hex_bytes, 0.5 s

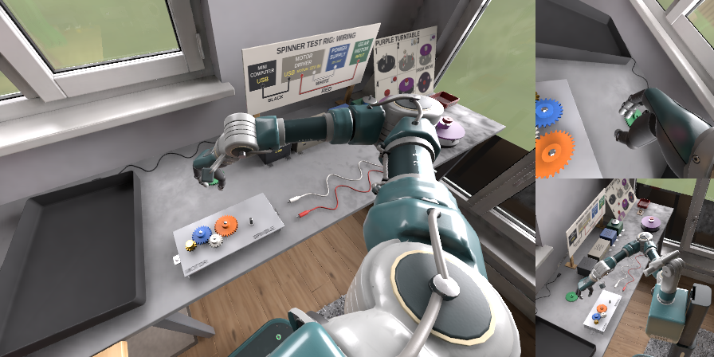R -155 463 366, 0 100 0, -91 0 42, 29, tips 15 25 124, 24 69 126, 6 69 125, -10 41 65, -22 40 58. Base. Camera 553, 0 77 64, 100 0 0

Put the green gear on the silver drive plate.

4C1B909347F98079C4B1C8008008008008008008008008008017F27FA80C7FF807800800800
